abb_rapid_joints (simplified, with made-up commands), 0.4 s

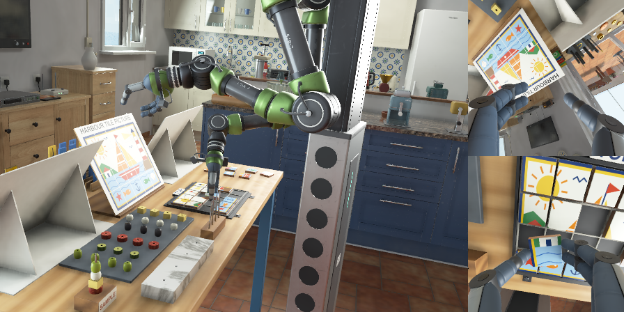R joints -35 -12 91 43 -74 90, 281 16 54, -1 3 -100, 42 -91 -3, 45, tips 0 -31 145, 12 31 147, -12 31 146. L joints -3 -35 141 -51 -46 -89, 432 264 366, 75 -3 -66, 39 82 42, 53, tips 0 36 145, 12 -35 147, -12 -34 146. Torso joints 813. Base. Camera -377 1320 588, 40 -88 -26, -90 -43 9
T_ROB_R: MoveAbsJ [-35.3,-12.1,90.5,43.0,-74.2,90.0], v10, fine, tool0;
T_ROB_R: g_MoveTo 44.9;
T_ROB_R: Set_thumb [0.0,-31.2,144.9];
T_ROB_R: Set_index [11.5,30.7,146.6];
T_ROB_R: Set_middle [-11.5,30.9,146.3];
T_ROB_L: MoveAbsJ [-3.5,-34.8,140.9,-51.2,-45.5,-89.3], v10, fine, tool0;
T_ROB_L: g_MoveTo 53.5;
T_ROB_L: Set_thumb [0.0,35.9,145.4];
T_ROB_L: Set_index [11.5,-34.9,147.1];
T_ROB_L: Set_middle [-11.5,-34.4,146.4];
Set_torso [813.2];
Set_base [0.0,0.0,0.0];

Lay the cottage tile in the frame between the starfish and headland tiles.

T_ROB_R: MoveAbsJ [-41.1,-12.2,88.3,43.6,-58.4,104.1], v100, fine, tool0;
T_ROB_R: g_MoveTo 30.1;
T_ROB_R: Set_thumb [0.0,-27.7,144.3];
T_ROB_R: Set_index [11.5,27.6,146.2];
T_ROB_R: Set_middle [-11.5,28.7,146.0];
T_ROB_L: MoveAbsJ [-3.4,-34.8,140.8,-51.2,-45.5,-89.3], v10, fine, tool0;
T_ROB_L: g_MoveTo 54.1;
T_ROB_L: Set_thumb [0.0,35.6,145.4];
T_ROB_L: Set_index [11.5,-35.5,146.3];
T_ROB_L: Set_middle [-11.5,-34.4,146.5];
Set_base [0.0,0.1,0.0];
